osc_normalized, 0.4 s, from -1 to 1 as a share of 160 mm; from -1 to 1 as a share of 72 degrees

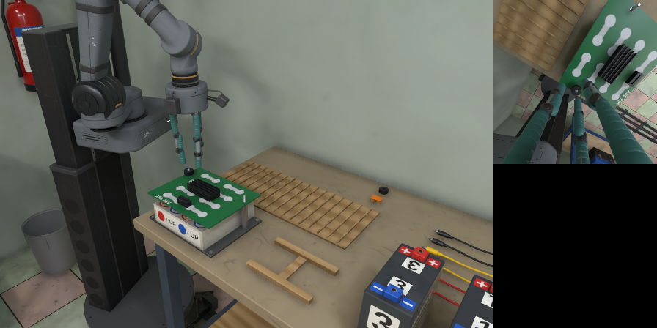R 361 -105 124, 2 1 -100, 82 -57 1, 41. Base. Camera 816 -867 563, -33 82 -46, 93 37 0

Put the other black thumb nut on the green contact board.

[0.554, 0.252, 0.028, 0.029, -0.071, 0.159, 0.36, 0.000, 0.000, 0.000]
